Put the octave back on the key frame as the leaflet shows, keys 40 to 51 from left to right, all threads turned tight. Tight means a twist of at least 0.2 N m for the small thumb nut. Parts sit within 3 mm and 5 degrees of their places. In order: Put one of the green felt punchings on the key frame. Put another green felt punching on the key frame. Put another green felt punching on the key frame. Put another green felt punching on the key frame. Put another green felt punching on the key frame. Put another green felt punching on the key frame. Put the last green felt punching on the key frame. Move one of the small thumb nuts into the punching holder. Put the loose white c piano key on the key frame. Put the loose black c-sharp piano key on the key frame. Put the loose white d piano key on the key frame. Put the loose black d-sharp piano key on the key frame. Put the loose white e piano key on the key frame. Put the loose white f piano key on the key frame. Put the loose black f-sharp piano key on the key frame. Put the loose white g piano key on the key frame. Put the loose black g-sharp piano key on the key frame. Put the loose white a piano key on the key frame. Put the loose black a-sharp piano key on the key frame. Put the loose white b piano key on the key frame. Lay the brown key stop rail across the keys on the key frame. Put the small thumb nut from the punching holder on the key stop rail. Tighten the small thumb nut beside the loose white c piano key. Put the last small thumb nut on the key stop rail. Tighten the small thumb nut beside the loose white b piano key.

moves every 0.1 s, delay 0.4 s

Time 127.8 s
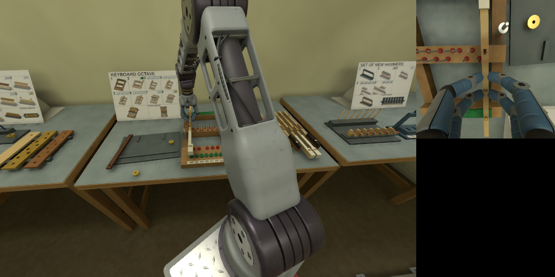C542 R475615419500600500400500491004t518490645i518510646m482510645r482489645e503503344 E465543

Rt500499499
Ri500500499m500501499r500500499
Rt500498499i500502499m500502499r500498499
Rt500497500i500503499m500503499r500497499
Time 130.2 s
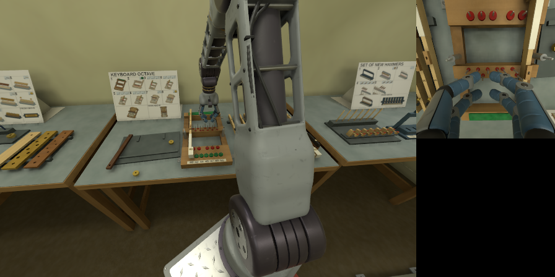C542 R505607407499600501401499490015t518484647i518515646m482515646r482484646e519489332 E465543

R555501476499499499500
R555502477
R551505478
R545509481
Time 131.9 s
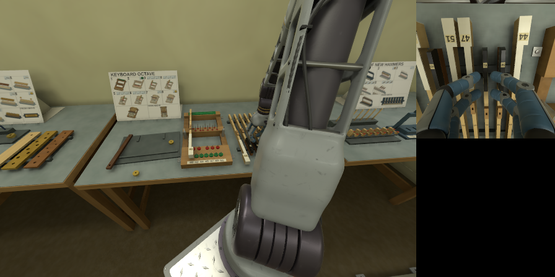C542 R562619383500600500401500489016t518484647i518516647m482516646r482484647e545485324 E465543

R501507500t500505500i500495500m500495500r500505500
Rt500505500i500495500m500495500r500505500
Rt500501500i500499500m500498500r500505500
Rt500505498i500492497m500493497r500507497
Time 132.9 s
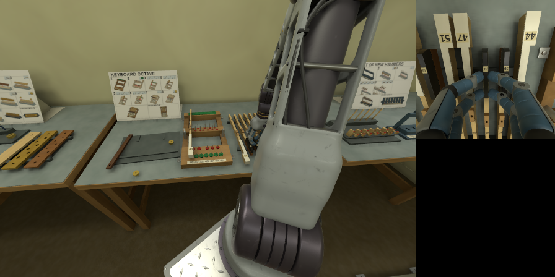C542 R562624383500600501401500489005t518490647i518511647m482511646r482490647e546487327 E465543

R500483500
R499471500
R497462501
R489458501
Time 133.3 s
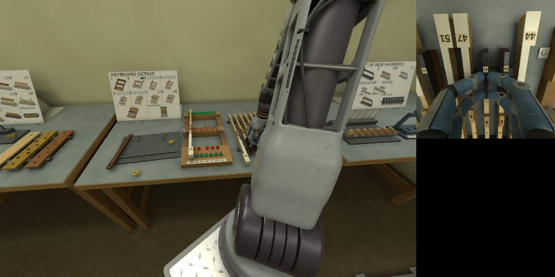C542 R562624383500600501401500489003t518492646i518510646m482510646r482491646e546487327 E465543

R478463501
R464474500
R453486500
R447495501500501500500
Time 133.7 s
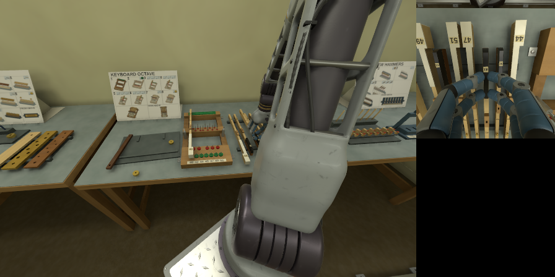C542 R562613383500600501401500489003t519492646i518510646m482510646r482491646e544483320 E465543

R446499501
R445501500
R445502500
R445502500499501501500
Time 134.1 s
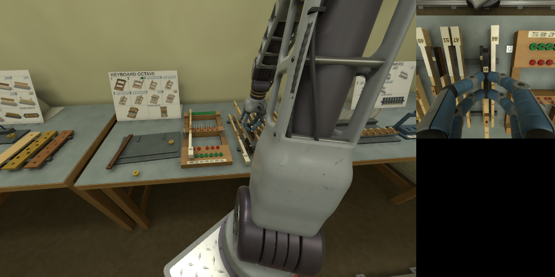C542 R548601383500600501401500489003t519492646i518510646m482510646r482491646e536478311 E465543

R446501501
R446501501
R446502501
R447502500
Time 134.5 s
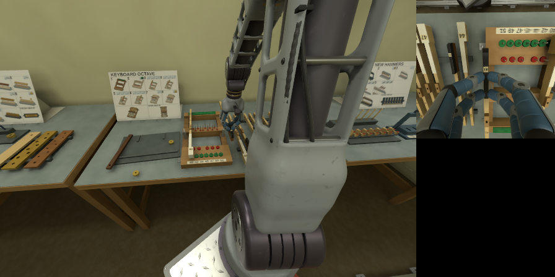C542 R524601383501600501401501490003t519492646i518510646m482510646r482491646e528478311 E465543

R450501500
R460502500
R471504501
R485508500500501500500
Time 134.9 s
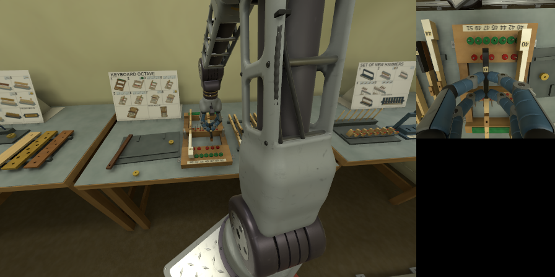C542 R501602383500600499400500491003t519492646i518510646m482510646r482491646e519480314 E465543

R494510500
R499507500
R500502500501500501500
Rt500525485
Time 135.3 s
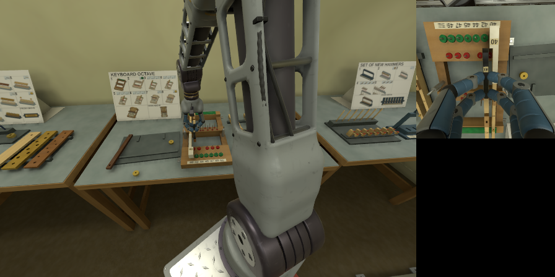C542 R483603383500600499400500491003t519492646i518510646m482510646r482491646e512482316 E465543

hold
hold
R500503500500499500500
R500507501
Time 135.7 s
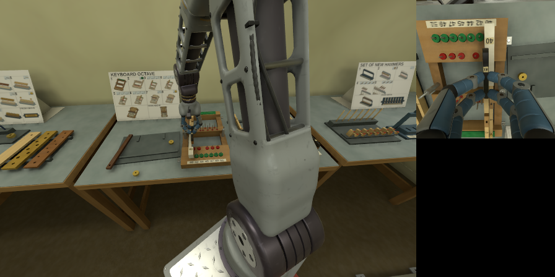C542 R482606383500600499400500491003t519492646i518510646m482510646r482491646e510483318 E465543

R500509501
R500507500
R500504500
R500501500
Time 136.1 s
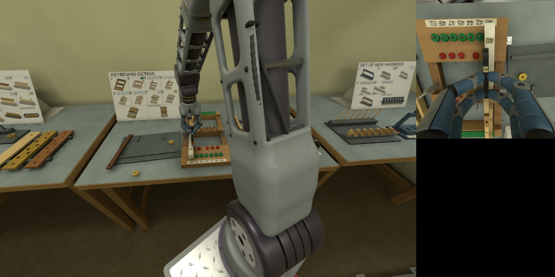C542 R482607383500600499400500491003t519492646i518510646m482510646r482491646e510483318 E465543

hold
hold
R500504500501500500500
R500509499
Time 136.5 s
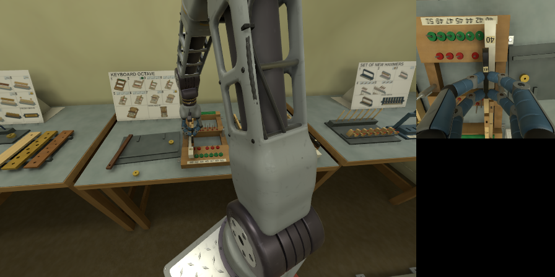C542 R482610383500600499400500491003t519492646i518510646m482510646r482491646e510484320 E465543

R500512499
R500512499t500519490i500470483m500471484r500528484
R500510499t500507497i500489496m500489496r500510496
R500507500t500499500i500500501m500500501r500500501
R500504500i500501500m500501500r500499500
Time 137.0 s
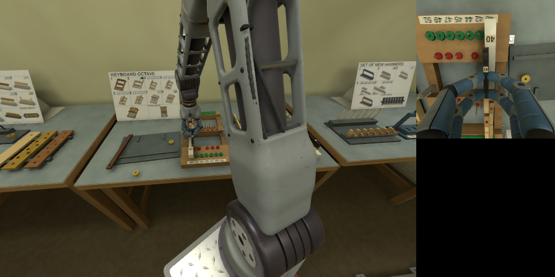C542 R482611383500600500400500491003t519492646i518510646m482510646r482491646e509484321 E465543

Rt500500499
Rt500500499i500500499m500500499r500500499
Rt500498499i500502499m500502499r500498499
Rt500496500i500504499m500504499r500496499
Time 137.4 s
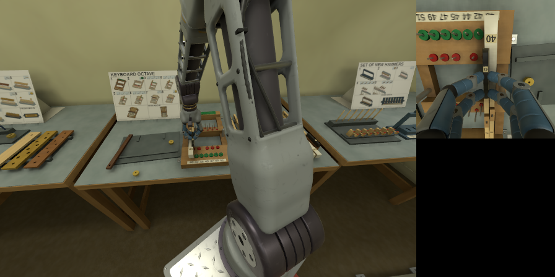C542 R482616383500600500400500491005t519490646i518511647m482511647r482490647e508486323 E465543

hold
Ri500502500m500502500r500497500
Rt500498501m500501501r500498501
hold
hold
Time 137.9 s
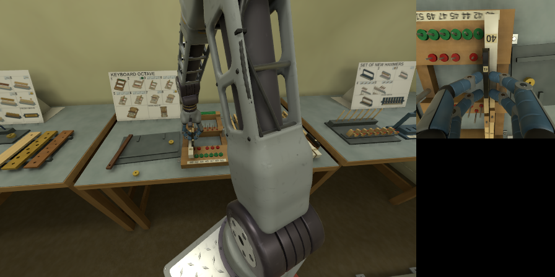C542 R482616383500600500400500491010t519487646i518514646m482514646r482487646e508486323 E465543

R500493500
R502484501
R509478503
R520478506
R535486510
